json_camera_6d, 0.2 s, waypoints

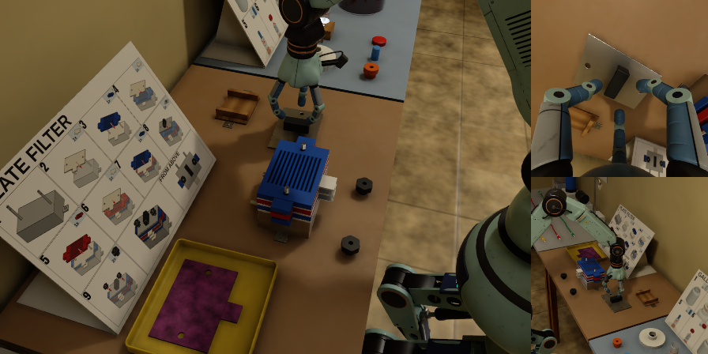R 72 -148 1034, 0 69 72, -29 69 -66, 56, tips 0 -36 147, 31 18 147, -31 18 146. Camera 707, 0 -69 -72
{"arm": {"position": [0.072, -0.148, 1.034], "rotation": [0.958, 0.209, -0.195, -0.286, 0.694, -0.661], "gripper": 0.056, "thumb": [0.000, -0.036, 0.147], "index": [0.031, 0.018, 0.147], "middle": [-0.031, 0.018, 0.146]}}

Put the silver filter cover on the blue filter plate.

{"arm": {"position": [0.071, -0.134, 1.049], "rotation": [0.963, 0.197, -0.183, -0.269, 0.698, -0.664], "gripper": 0.056, "thumb": [0.000, -0.036, 0.147], "index": [0.032, 0.018, 0.147], "middle": [-0.031, 0.018, 0.146]}}
